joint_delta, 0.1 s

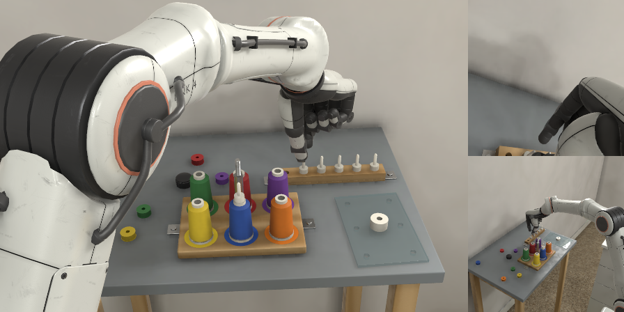R joints 23 29 82 -5 30 -12, 767 -276 77, 8 -3 -100, 93 -36 9, 4, tips 22 47 176, 22 85 178, 9 62 106, -14 57 94, -31 55 85. Torso joints 342. Camera -87 -207 627, 83 6 -55, 4 -100 -5

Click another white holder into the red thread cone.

R500504507504488503498t500502499i500497499m500500500r500500500l500500500
